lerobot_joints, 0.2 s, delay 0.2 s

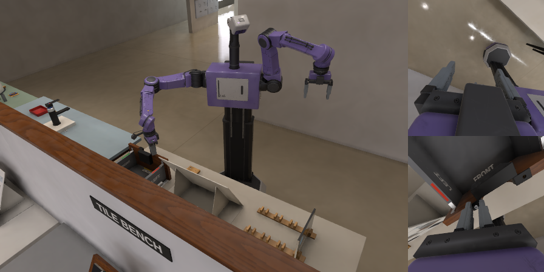R joints 98 63 71 87 66 93 39, 540 -393 174, 0 0 -100, -70 -71 0, 17. L joints 170 -14 -52 101 47 -101 -22, 346 466 498, 0 0 -100, 0 -100 0, 94. Torso joints 801. Base. Camera 1714 300 1157, -79 -25 -56, -26 96 -6
{"right_j1.pos": 97.8, "right_j2.pos": 63.2, "right_j3.pos": 71.0, "right_j4.pos": 86.7, "right_j5.pos": 66.4, "right_j6.pos": 93.3, "right_j7.pos": 39.4, "right_grip.pos": 18, "left_j1.pos": 169.9, "left_j2.pos": -13.5, "left_j3.pos": -52.1, "left_j4.pos": 101.1, "left_j5.pos": 47.4, "left_j6.pos": -100.6, "left_j7.pos": -22.3, "left_grip.pos": 100, "t1.pos": 801.1, "forward.pos": 0.0, "left.pos": 0.0, "turn_left.pos": 0.0}

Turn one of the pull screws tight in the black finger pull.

{"right_j1.pos": 101.4, "right_j2.pos": 62.6, "right_j3.pos": 66.2, "right_j4.pos": 86.8, "right_j5.pos": 69.1, "right_j6.pos": 91.3, "right_j7.pos": -14.4, "right_grip.pos": 18, "left_j1.pos": 169.9, "left_j2.pos": -13.5, "left_j3.pos": -52.1, "left_j4.pos": 101.1, "left_j5.pos": 47.4, "left_j6.pos": -100.6, "left_j7.pos": -22.3, "left_grip.pos": 100, "t1.pos": 801.1, "forward.pos": 0.0, "left.pos": 0.0, "turn_left.pos": 0.0}
